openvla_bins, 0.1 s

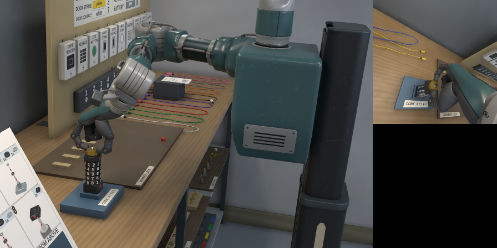R -218 68 1226, -5 95 32, -84 -21 50, 11, tips 17 29 106, 23 66 107, 6 45 63, -10 43 56, -22 42 51. Base. Camera 605, 6 -94 -32

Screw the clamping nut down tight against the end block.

128 128 128 128 120 124 31 128 124 130 128 132 129 128 128 128 128 128 128 128 128 128 128 128 128
